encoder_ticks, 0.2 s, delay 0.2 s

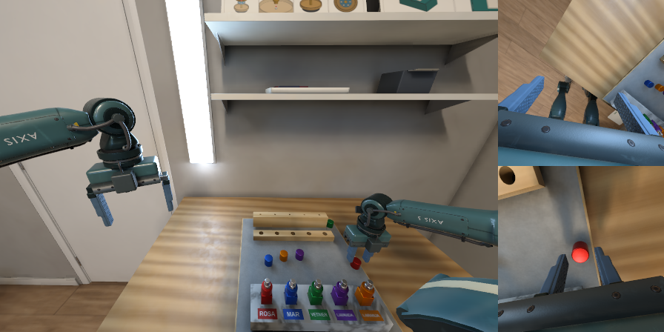R joints 74 96 -95 103 -93 70 -148, 316 -526 51, 0 0 -100, -42 -91 0, 42. L joints 110 19 -92 79 -72 98 -119, 492 62 305, 0 0 -100, 0 -100 0, 110. Torso joints 437. Base. Camera 113 -38 550, 84 -37 -40, -41 -91 0
2893,3145,969,3217,990,2842,358,42,3299,2266,1005,2949,1225,3166,694,110,437,0,0,2048

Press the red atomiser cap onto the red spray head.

2873,3131,953,3204,985,2806,362,42,3299,2266,1005,2949,1225,3166,694,110,437,0,0,2048
